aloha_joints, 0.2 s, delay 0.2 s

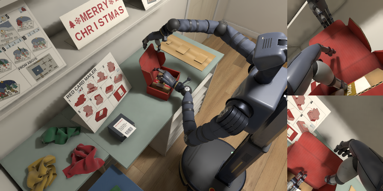R joints 96 18 -81 70 69 -69 36, 689 -23 1133, 5 2 -100, 94 32 6, 73, tips 15 3 124, 21 91 125, 4 91 125, -12 91 122, -28 91 108. L joints 20 6 -51 95 -68 -55 79, 608 2 955, 86 3 -51, -51 -3 -86, 92, tips 17 4 125, 24 -103 125, 6 -103 126, -10 -40 66, -21 -39 60. Torso joints 716. Base. Camera 82 852 2033, 37 -48 -79, -79 -61 0
[0.355, 0.107, -0.882, 1.665, -1.191, -0.954, 1.373, 0.96, 0.017, 0.004, 0.125, 0.024, -0.103, 0.125, 0.006, -0.103, 0.126, -0.010, -0.040, 0.066, -0.021, -0.039, 0.060, 1.678, 0.315, -1.408, 1.228, 1.207, -1.204, 0.629, 0.76, 0.015, 0.003, 0.124, 0.021, 0.091, 0.125, 0.004, 0.091, 0.125, -0.012, 0.091, 0.122, -0.028, 0.091, 0.108, 0.716, 0.000, 0.000, 0.000]

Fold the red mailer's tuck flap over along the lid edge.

[0.350, 0.111, -0.887, 1.632, -1.204, -0.950, 1.402, 1.00, 0.015, 0.035, 0.111, 0.024, -0.103, 0.125, 0.006, -0.103, 0.125, -0.010, -0.040, 0.066, -0.021, -0.039, 0.060, 1.679, 0.395, -1.421, 1.428, 1.190, -1.265, 0.755, 0.76, 0.015, 0.003, 0.124, 0.021, 0.091, 0.125, 0.004, 0.091, 0.125, -0.013, 0.092, 0.122, -0.028, 0.093, 0.108, 0.717, 0.000, 0.000, 0.000]
